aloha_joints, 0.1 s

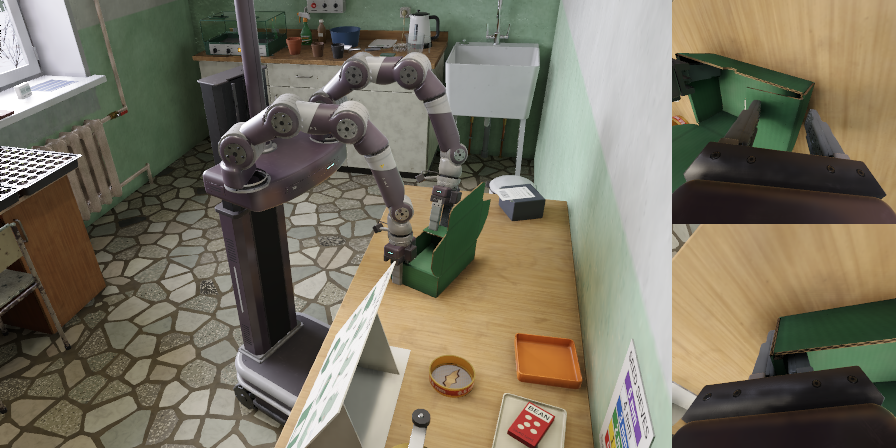R joints -26 57 25 76 -12 21 39, 455 -18 17, 4 -6 -100, 4 100 -6, 15. L joints 13 44 30 84 45 34 -56, 466 197 86, 4 -39 -92, 5 92 -39, 63. Torso joints 784. Base. Camera 1059 -1065 947, -53 67 -52, 80 60 -5
[0.234, 0.774, 0.517, 1.465, 0.778, 0.585, -0.978, 0.67, -0.448, 0.995, 0.441, 1.335, -0.207, 0.365, 0.683, 0.16, 0.784, 0.000, 0.000, 0.000]

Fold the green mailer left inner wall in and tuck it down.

[0.176, 0.784, 0.532, 1.479, 0.762, 0.468, -0.921, 0.61, -0.454, 1.000, 0.440, 1.326, -0.233, 0.380, 0.714, 0.11, 0.784, 0.000, 0.000, 0.000]
